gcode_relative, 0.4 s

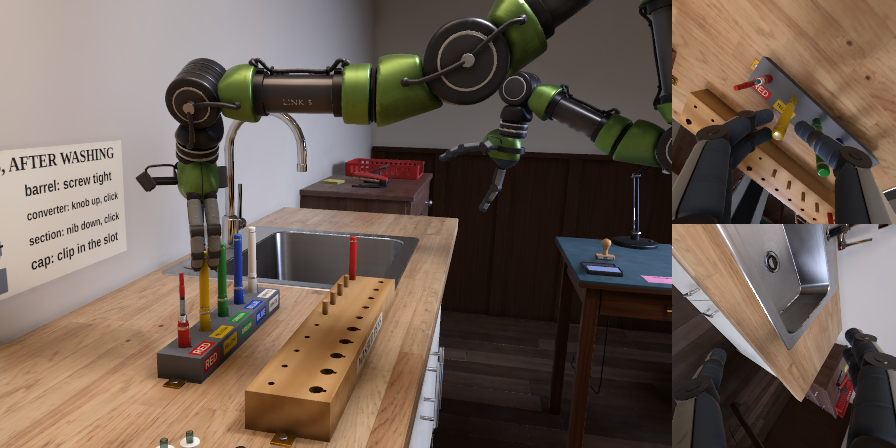R 392 -338 202, 67 -27 -70, 64 -26 72, 126, tips 0 -75 146, 12 74 147, -12 74 147. L 717 304 144, -13 16 -98, 59 -78 -20, 23, tips 0 20 146, 12 -20 146, -12 -20 146. Base. Camera 306 1034 365, 27 -94 -20, -96 -28 2

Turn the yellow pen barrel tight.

T1 G91 G1 X0.2 Y-0.6 Z-0.2
T2 G91 G1 X1.1 Y-0.2 Z-0.4 A0.2 B0.2 C1.8 S23.3
